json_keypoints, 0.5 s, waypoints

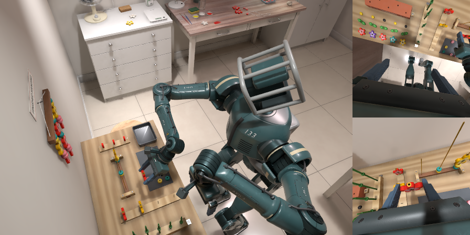R 549 -41 174, 70 0 -71, -2 -100 -1, 55. L 416 206 369, 0 0 -100, 0 -100 0, 110. Base. Camera 633 484 1165, -27 -59 -76, -91 40 0
{"right": {"points": [464.5, -40.6, 259.2, 549.5, -3.2, 174.3, 548.3, -78.7, 173.4]}, "left": {"points": [416.1, 206.3, 488.6, 416.0, 141.4, 368.5, 415.7, 271.4, 368.6]}, "base": [0.0, 0.0, 0.000]}

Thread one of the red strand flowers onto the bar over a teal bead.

{"right": {"points": [498.0, -131.2, 330.1, 583.4, -99.3, 245.6, 582.4, -164.6, 245.1]}, "left": {"points": [416.2, 206.2, 488.4, 416.1, 141.4, 368.3, 415.9, 271.4, 368.5]}, "base": [-0.2, 0.1, 0.000]}
